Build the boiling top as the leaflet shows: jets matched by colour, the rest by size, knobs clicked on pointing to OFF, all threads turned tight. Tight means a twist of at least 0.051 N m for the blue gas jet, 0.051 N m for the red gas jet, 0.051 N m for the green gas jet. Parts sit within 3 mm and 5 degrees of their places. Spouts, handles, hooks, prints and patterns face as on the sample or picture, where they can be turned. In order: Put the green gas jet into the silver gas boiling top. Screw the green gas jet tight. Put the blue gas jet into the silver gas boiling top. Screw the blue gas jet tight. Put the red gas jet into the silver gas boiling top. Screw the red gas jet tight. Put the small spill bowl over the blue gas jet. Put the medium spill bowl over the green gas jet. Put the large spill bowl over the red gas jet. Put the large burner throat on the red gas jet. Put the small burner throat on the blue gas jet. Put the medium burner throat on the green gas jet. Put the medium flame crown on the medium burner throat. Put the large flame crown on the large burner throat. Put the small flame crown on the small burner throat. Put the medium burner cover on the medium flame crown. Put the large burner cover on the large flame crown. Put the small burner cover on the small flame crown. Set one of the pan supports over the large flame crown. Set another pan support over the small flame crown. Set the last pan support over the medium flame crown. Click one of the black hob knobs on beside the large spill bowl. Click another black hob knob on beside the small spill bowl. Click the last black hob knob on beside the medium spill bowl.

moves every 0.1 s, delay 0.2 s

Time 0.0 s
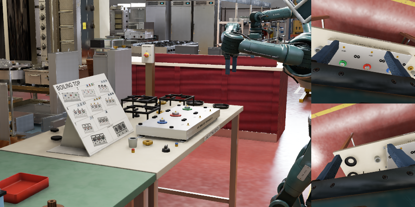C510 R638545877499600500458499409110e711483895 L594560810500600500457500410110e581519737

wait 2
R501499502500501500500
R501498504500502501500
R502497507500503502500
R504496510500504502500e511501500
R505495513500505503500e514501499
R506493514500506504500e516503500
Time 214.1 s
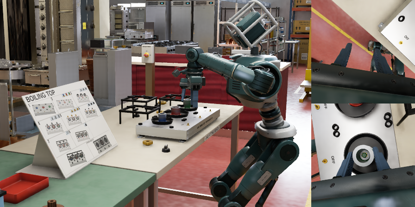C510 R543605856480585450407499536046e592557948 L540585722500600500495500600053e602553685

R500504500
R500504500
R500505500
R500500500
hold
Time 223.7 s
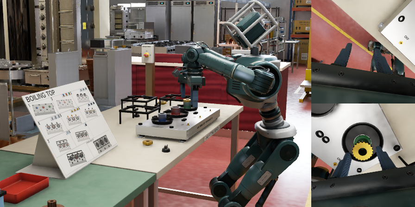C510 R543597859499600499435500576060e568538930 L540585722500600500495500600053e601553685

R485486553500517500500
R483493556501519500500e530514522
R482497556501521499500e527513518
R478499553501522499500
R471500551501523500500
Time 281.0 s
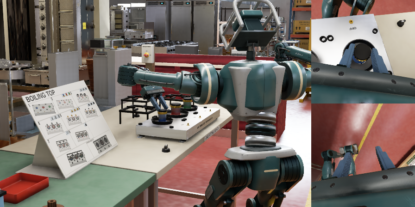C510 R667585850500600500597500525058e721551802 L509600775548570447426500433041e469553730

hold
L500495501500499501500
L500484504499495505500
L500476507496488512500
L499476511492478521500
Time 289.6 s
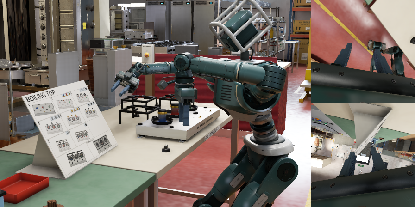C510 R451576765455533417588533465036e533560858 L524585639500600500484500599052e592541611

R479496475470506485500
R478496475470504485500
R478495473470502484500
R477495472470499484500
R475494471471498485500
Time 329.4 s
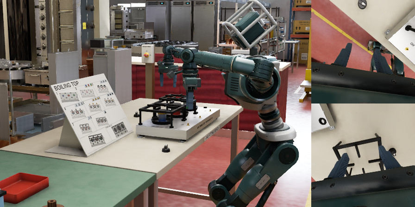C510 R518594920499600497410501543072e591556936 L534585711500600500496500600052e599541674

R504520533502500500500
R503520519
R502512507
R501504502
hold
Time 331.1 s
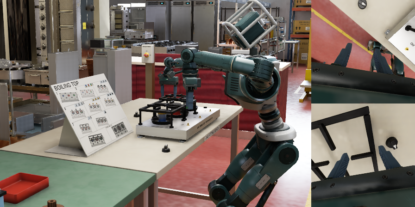C510 R520612936499600499410499544072e596560937 L534585711500600500496500600052e599541674

R500500500500500500460
R500500500500500500460
R500500500500500500460
R500500500500500500490
R500500500500500500490
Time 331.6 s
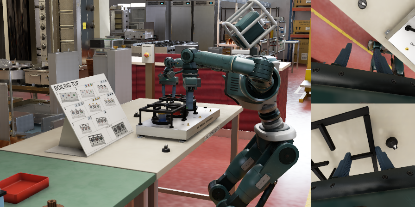C510 R520612936499600499410499544056e596560937 L534585711500600500496500600052e599541674

R500500500500500500490
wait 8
R498486500
R495470499
R490454493
R488447487e482485494
R487447478500499500500e478481492
R488453470e479481491
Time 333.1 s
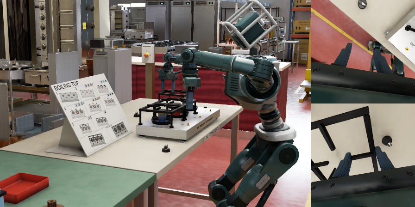C510 R517599934498600499410499544056e591557936 L534585711500600500496500600052e599541674

R493462461e481483491
R498469453500499499500
R506478448
R512485446
R518491447499499500500
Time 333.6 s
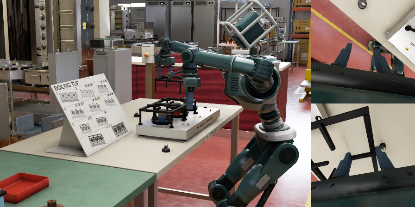C510 R513579915498600500410498543056e583549932 L534585711500600500496500600052e599541674

R521495447
R525500448499499499500
R527504449
R522510449499499499500e490492493
R514515448
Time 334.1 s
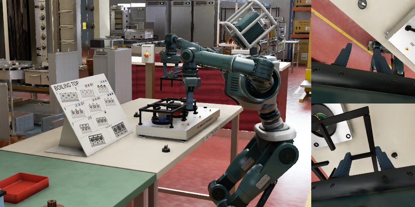C510 R524576887498600500409498542056e580547930 L534585711500600500496500600052e599541674

R509525453499499499500
R506533461
R504534476499499499500
R502528489
R501517497
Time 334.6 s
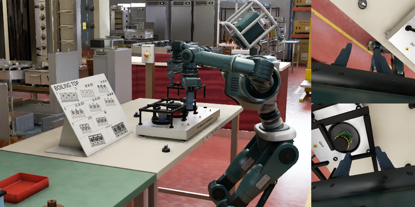C510 R530588864498600500409498541056e572546926 L534585711500600500496500600052e599541674

hold
hold
hold
R501500500
R501501499500500498500
R502502499
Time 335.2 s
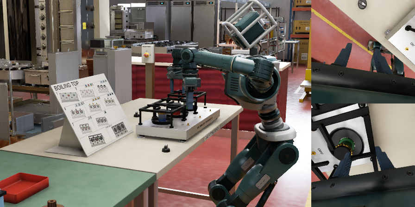C510 R530595863498600499409498541056e572548926 L534585711500600500496500600052e599541674

R501503499
R501504500
R500504500
R500504500
R500503500
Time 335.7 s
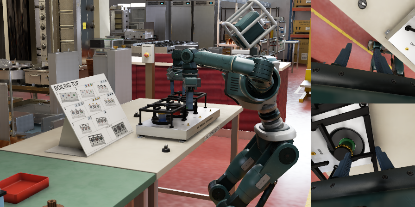C510 R531597863499600500409499541056e571549926 L534585711500600500496500600052e599541674

R501503500
R501503500
R501503500
R500499500
hold
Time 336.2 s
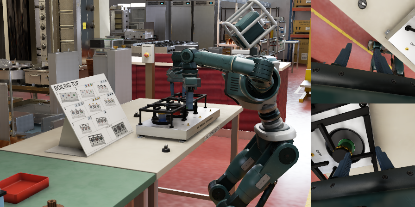C510 R531598863499600499409500541056e571549926 L534585711500600500496500600052e599541674

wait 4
R501499500500500499513
R501500500500500500500
hold
hold
hold
R499492500
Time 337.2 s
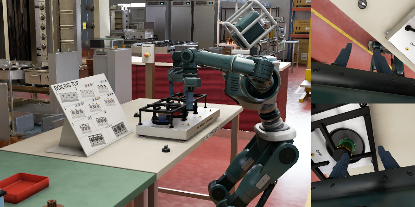C510 R531598862499600499409499540069e571549926 L534585711500600500496500600052e599541674

R498479500
R485475503500498500500
R464482507501496500462
R449492510501494500500
R444497511500493500500
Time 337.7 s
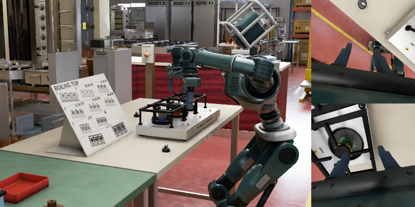C510 R527591863499600499408499539069e568547923 L534585711500600500496500600052e599541674

R443499511500493500500e477496479
R443501511500492500500e475495475
R443506511501492500500
R444514511501492501500
R450525510500492501500
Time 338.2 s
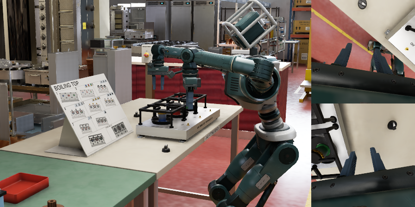C510 R497589869500600499404500527031e556546911 L534585711500600500496500600052e599541674

R457535509500492500500
R467543507501492500500
R478548505501493501500
R488543503500495501500
R495532502500497501500
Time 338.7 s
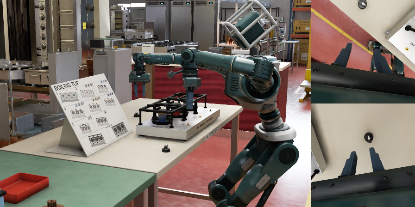C510 R475605873501600500401501513031e545554899 L534585711500600500496500600052e599541674

R498518500
R500508500
R500502500
hold
hold
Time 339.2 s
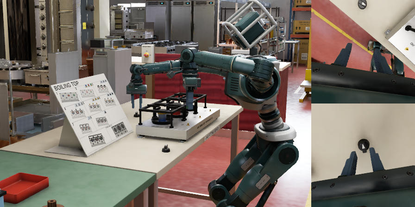C510 R473617874500600500400500509031e544559898 L534585711500600500496500600052e599541674

R499504500500497500500
R499510500499494501500
R499516500499494501500
R500516500
R500514499499499500500
R500510500
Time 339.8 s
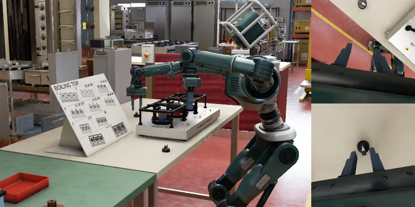C510 R472622874499600499400499503031e544561898 L534585711500600500496500600052e599541674

R500506500
hold
hold
R500500500500500500469
hold
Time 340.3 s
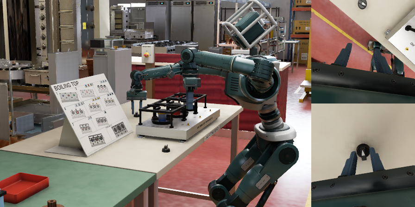C510 R473625874499600498400499502031e544563898 L534585711500600500496500600052e599541674

hold
hold
hold
hold
hold
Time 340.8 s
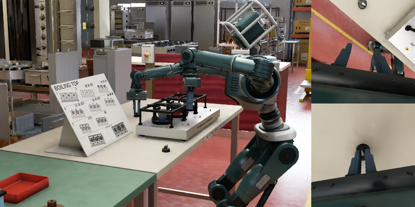C510 R473626874499600498400499502010e544563898 L534585711500600500496500600052e599541674

hold
R500485500500503500500
R501470499500506500500
R503456497500510500500
R506450495500514500500
R510447491500517500500
R515450487500519500500e506473504
